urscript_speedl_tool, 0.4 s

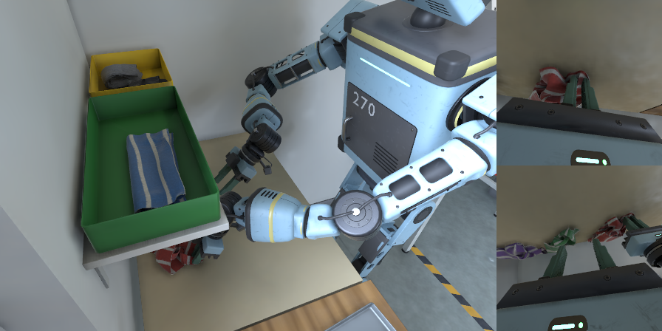R -78 661 676, -66 71 -25, 35 0 -94, 50. L -137 756 481, -44 89 -10, 23 0 -97, 10. Base. Camera 1553, 1 65 76, 100 -1 0

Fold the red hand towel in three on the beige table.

speedl(in_tool([0.001, 0.000, -0.001, 0.00, 0.00, 0.00]), a=5) # right
rq_move(140) # right
speedl(in_tool([0.000, -0.011, 0.000, 0.00, -0.01, 0.00]), a=5) # left
rq_move(244) # left
set_base([0.000, 0.000, 0.000])
